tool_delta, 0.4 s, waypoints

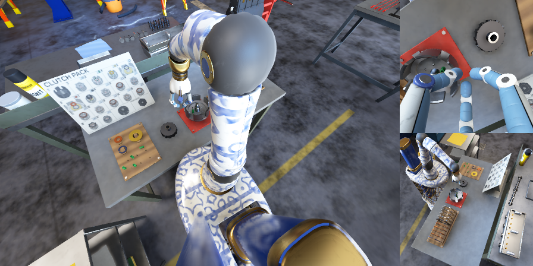R -92 503 429, -10 99 -6, -90 -6 43, 14, tips 0 -15 147, 13 8 146, -13 7 146. Base. Camera 689, 0 88 47, 100 0 0

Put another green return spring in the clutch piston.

R633561568503495501501t500500500i500500500m500500500 B500500500
